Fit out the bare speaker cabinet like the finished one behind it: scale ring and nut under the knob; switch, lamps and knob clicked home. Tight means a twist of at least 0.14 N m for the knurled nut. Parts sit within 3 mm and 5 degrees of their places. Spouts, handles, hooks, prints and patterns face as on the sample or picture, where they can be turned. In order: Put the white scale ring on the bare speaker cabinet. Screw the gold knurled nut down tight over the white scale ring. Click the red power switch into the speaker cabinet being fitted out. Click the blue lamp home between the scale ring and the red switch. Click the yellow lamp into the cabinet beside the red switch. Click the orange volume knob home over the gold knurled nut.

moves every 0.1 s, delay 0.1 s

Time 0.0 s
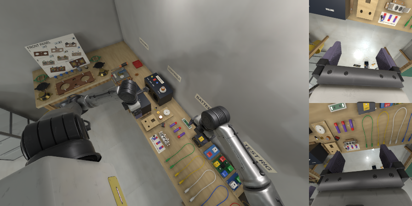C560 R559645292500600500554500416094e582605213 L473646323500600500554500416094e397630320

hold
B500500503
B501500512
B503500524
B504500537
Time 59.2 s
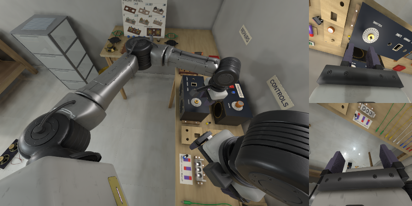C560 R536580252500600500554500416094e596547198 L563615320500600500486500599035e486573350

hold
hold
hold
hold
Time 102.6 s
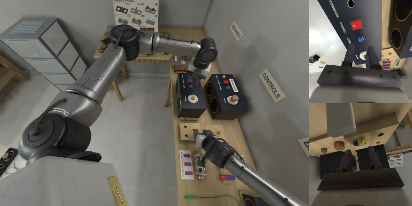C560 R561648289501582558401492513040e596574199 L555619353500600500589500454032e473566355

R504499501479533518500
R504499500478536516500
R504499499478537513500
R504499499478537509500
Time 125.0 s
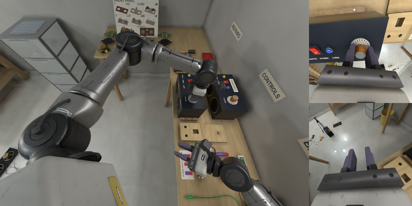C560 R524619267419542542546500589025e598595175 L555628333501600500471500404029e476571354

L497516500
L496520499500499502500
L495523499
L495524499500500502500
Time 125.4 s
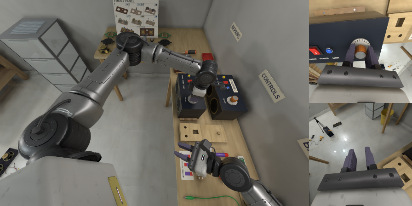C560 R524619267420542542546500589025e598595174 L555629333500600500472500404030e476572354

L494523499
hold
L495522499
L497513499500500501500
L498505500500500500500e501497500
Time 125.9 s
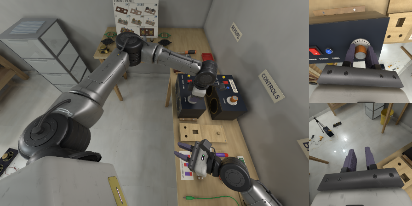C560 R524619267420542542546500589025e598595174 L555629333500600500471500404029e476572354

L499503500e500496500
hold
hold
hold
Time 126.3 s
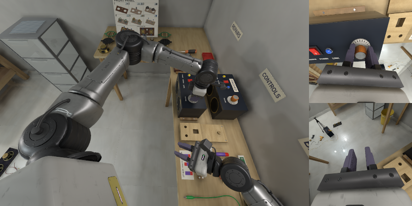C560 R524619267419542542546500589025e598595175 L555628333500600500471500404029e477570354

L499501500
L500499500
L500498500
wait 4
L500498500500499500515
hold
L500498500500500500500
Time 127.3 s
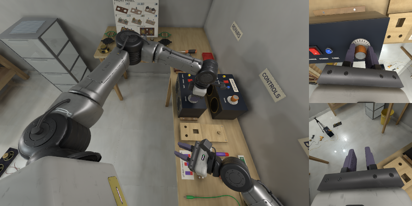C560 R524619267419542542546500589025e599594175 L555628333500600500472500404029e477570354

hold
hold
hold
hold
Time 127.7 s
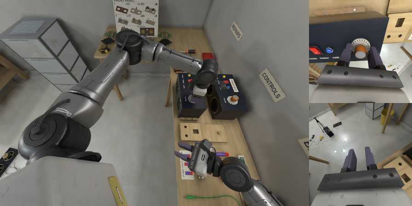C560 R524619267419542542546500589025e598595175 L555628333500600500472500404044e477570354

hold
L500499500
L500495500
L500485500
L500471500
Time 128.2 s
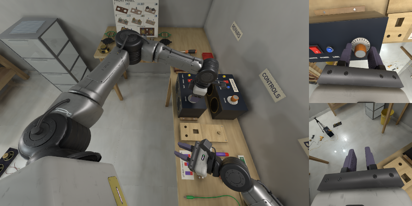C560 R524619267419542542546500589025e598595175 L555626333500600500472500404044e477570354

L501462500
L500459500
L500466500
L500478500
